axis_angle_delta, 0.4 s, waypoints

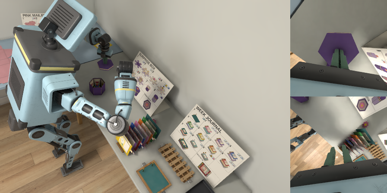R 366 -332 312, 0 0 -100, 87 -50 0, 22. L 493 148 147, 2 -1 -100, 61 -79 2, 3. Base. Camera -120 -1046 1267, 46 49 -74, 82 -56 13

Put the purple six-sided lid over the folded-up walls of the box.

right position: 0.0 0.0 0.0
left position: -8.2 -3.6 -0.4; rotation: 0.00 0.01 -1.00 41.3; gripper: 0.0
base: 0.0 0.0 0.0
